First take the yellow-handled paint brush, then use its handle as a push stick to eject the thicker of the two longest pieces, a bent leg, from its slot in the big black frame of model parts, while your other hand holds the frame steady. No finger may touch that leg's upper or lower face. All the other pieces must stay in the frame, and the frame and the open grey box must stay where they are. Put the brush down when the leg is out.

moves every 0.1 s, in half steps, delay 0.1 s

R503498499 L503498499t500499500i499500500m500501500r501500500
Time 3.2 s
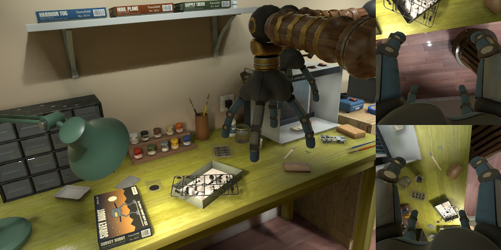C521 R586578517500600500455500411196t500390679i609500679m500609679r391500679e684512553 L544578425500600500545500589195t500610679i610500679m500390679r390500679e581512327

R497498501499506502500t500506500i494500500m500494500r506500500 L498500504499500502500t500494500i494500500m500506500r506500500
R490500502497512505500t500512500i489500500m500489500r511500500 L493502510500498504500t500488500i488500500m500512500r512500500
R483502503498520508500t500511500i489500500m500489500r511500500 L489504517501498507500t500489500i488500500m500512500r512500500
R480502503497526510500t500509500i489500500m500489500r511500500 L486506520500498509500t500491500i489500500m500511500r511500500
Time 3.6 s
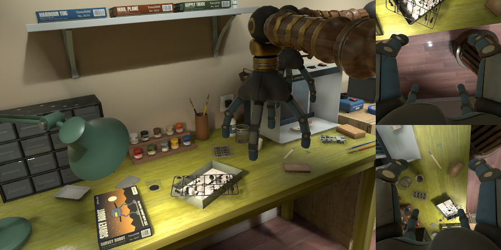C521 R584578518498600499449498414182t500399679i601500679m500601679r399500679e684513552 L542579426498600500545501590182t500601679i601500679m500399679r399500679e580512328

R478500504496528512500t500506500i489500500m500489500r511500500 L484508523499496511500t500494500i489500500m500511500r511500500
R477500506496528512500t500505500i489500500m500489500r511500500 L480508526499496511500t500495500i489500500m500511500r511500500
R478502504497528510500t500505500i489500500m500489500r511500500 L480510530501496512500t500495500i489500500m500511500r511500500e484500528
R478502507497528510500t500507500i489500500m500489500r511500500 L478510529500496513500t500493500i489500500m500511500r511500500
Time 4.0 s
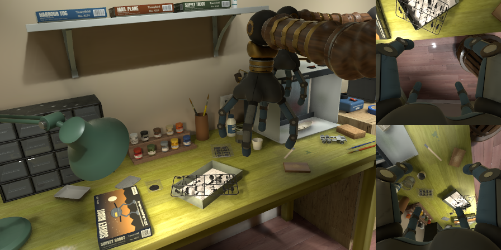C521 R578579519490599497432491427161t500408679i588500679m500588679r412500679e686517547 L538581432491600499542505591160t500592679i587500679m500413679r413500679e579513333

R478502507496528512500t500508500i489500500m500489500r511500500 L478510529500496513500t500492500i489500500m500511500r511500500
R479500510496528512500t500508500i489500500m500489500r511500500 L478512529500496513500t500491500i489500500m500511500r512500500
R479500510498528513500t500508500i489500500m500489500r511500500 L479512528500496513500t500491500i488500500m500512500r512500500
R480502508498526513500t500509500i489500500m500489500r511500500 L479512528500496513500t500491500i489500500m500511500r511500500
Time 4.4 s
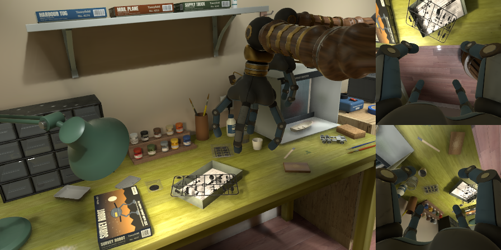C521 R573579521482598498419484444139t500417679i575500679m500575679r425500679e688521542 L532584438482598498538509592137t500582679i575500679m500425679r426500679e576513339

R476504512496526512500t500509500i489500500m500489500r511500500 L479512528500496513500t500491500i495500500m500505500r505500500e489498530
R467504521497528510500t500509500i495500500m500495500r505500500 L479514528500498513500t500491500i495500500m500504500r504500500e487496529
R457506532497528510500t500509500i495500500m500495500r505500500 L477514528500498513500t500490500e491500531
R450508542496528512500t500511500 L478514529501496512500t500494499i488500498m500512498r512500498e493504532
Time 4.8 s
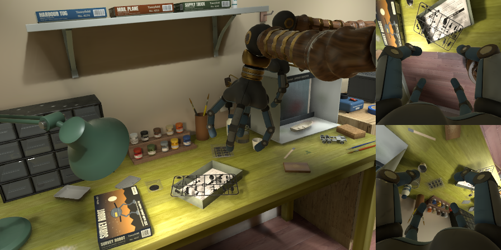C521 R565580525474597500411476462118t500428679i565500679m500565679r435500679e688525537 L527587445473596496535513593118t500571679i566500679m500433679r433500679e574513346

R449510552498528513500t500507499i486500498m500486498r514500498 L479514528503496513500t500474494i461500488m500540488r540500488e493502532
R451510560498528513500t500526494i461500488m500461488r539500488 L479514528500496513500t500498500i498500500m500502500r502500500e494502533
R454510564498528513500t500502500i499500500m500499500r501500500 L480514526500496513500i512500502m500489502r489500502e493502535
R455510562498528513500i512500502m500512502r488500502 L482516527500496513500i523500505r477500505e493500535
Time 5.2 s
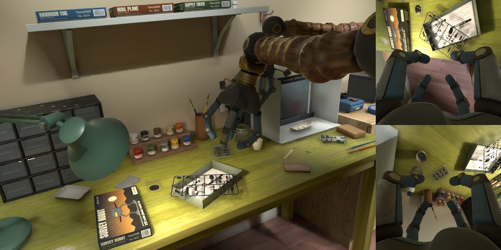C521 R554583537467594503407468483075t500447677i542500674m500542674r458500674e682525536 L521590451465593495530517594084t500557677i547500676m500453676r453500676e572514353

R455510562498528513500i523500505m500523505r477500505 L483516525501498512500
R454508564498528513500 L484514523501498512500e506508532
R454508564498528513500 L486512520501498512500e515516532
R454508564498528513500 L488512519500498509500e518518531
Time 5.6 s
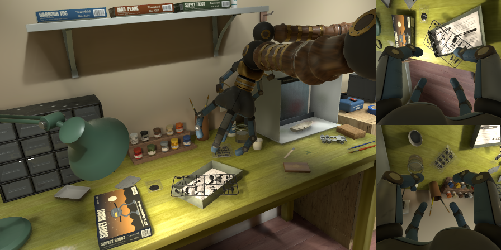C521 R543586551461592509408460504104t500438679i561500679m500561679r439500679e676523536 L516594457457590494526519595109t500565679i564500678m500436679r436500679e572515360

R455510562498528513500 L487510516500498509500e514514530
R456510560498528513500 L488510514501498507500e513512527
R459506553499524511500 L491510513501498507500e514510525
R465504547500520509500 L493508510501498507500e513510522
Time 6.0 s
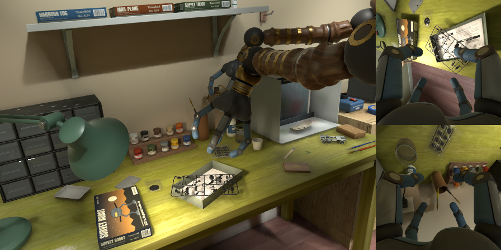C521 R532589565456589515415454524105t500438679i562500679m500562679r438500679e668519538 L513596460452588493524521595109t500565679i564500678m500436679r436500679e576518366

R473504536498516508500 L495506509e508508520
R481500528499514506500 L495504506500498504500
R489498517500508504500
R495498504
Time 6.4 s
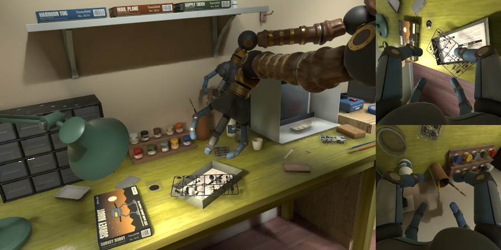C521 R527590573454587519420451534105t500438679i562500679m500562679r438500679e661516539 L511598462450586492521522595109t500565679i564500678m500436679r436500679e578520369

L501498498
hold
hold
hold
hold
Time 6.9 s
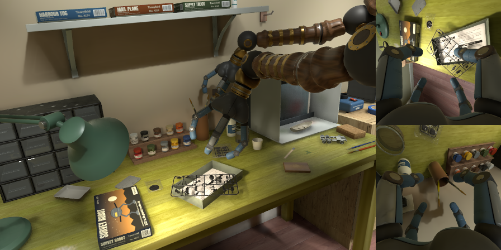C521 R526590573454587519421450535105t500438679i562500679m500562679r438500679e661516539 L511598463449586492521522595109t500565679i564500678m500436679r436500679e578520370

R505496496 L504498497
hold
hold
L502498496
hold
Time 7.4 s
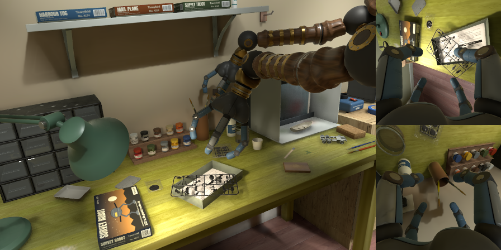C521 R526589573454587519421450534105t500438679i562500679m500562679r438500679e661516539 L511598462449586492521522595109t500565679i564500678m500436679r436500679e578520370

R500498500t500504500i497500500m500497500r503500500 Lt500496500i497500500m500503500r503500500
R496502503t500509500i491500500m500491500r509500500 Lt500491500i491500500m500509500r509500500
R494506504503502499500t500512500i488500500m500488500r512500500 Lt500488500i488500500m500512500r512500500
R493508505t500513500i488500500m500488500r512500500 Lt500488500i488500500m500512500r512500500
R491508509t500513500i488500500m500488500r512500500 Lt500488500i488500500m500512500r512500500
